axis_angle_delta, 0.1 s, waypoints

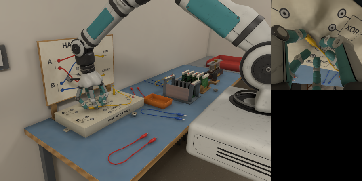R 664 34 70, -8 -14 -99, -46 -87 16, 53, tips 0 -47 146, 21 -7 147, 17 23 147, -17 23 147, -21 -7 147. Base. Camera 24 591 440, 56 -75 -35, -80 -61 1

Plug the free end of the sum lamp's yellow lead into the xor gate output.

position: -0.1 0.0 -0.6; rotation: 0.36 -0.52 0.78 0.6; gripper: 5.2; thumb: 0.0 0.0 0.1; index: 0.0 0.0 0.0; middle: -0.1 0.0 0.0; ring: 0.0 -0.1 0.0; little: 0.0 0.0 0.0
base: 0.1 0.1 -0.1
